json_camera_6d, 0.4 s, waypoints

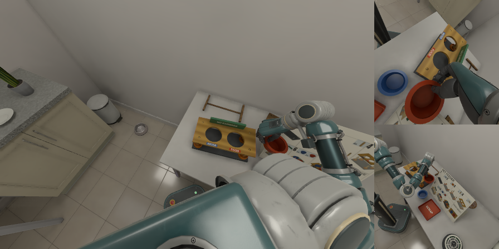R 369 74 583, 35 55 76, -90 -5 44, 0, tips 15 41 124, 24 54 125, 6 54 125, -10 43 56, -22 42 51. Base. Camera 725, 0 -50 -86
{"arm": {"position": [0.369, 0.074, 0.583], "rotation": [-0.281, 0.836, -0.472, -0.895, -0.051, 0.443], "gripper": 0.000, "thumb": [0.015, 0.041, 0.124], "index": [0.024, 0.054, 0.125], "middle": [0.006, 0.054, 0.125], "ring": [-0.010, 0.043, 0.056], "little": [-0.022, 0.042, 0.051]}, "base": [0.000, 0.000, 0.000]}

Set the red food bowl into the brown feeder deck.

{"arm": {"position": [0.225, 0.034, 0.611], "rotation": [-0.167, 0.857, -0.487, -0.927, 0.032, 0.373], "gripper": 0.000, "thumb": [0.017, 0.055, 0.119], "index": [0.022, 0.048, 0.123], "middle": [0.006, 0.048, 0.122], "ring": [-0.010, 0.044, 0.056], "little": [-0.022, 0.042, 0.051]}, "base": [0.000, 0.000, 0.000]}
